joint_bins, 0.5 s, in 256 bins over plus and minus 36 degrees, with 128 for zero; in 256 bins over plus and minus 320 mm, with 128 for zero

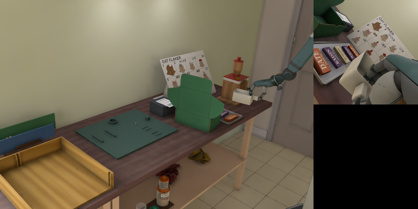R joints -91 32 123 -26 -7, 40 553 932, 7 24 -97, -12 97 23, 30, tips 15 23 125, 22 68 126, 4 69 126. Torso joints 666. Base. Camera -1731 24 1613, 75 53 -40, 59 -80 5

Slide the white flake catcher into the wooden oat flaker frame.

165 155 117 110 130 41 128 128 128 128 128 128 128 128 128 128 128 128 128
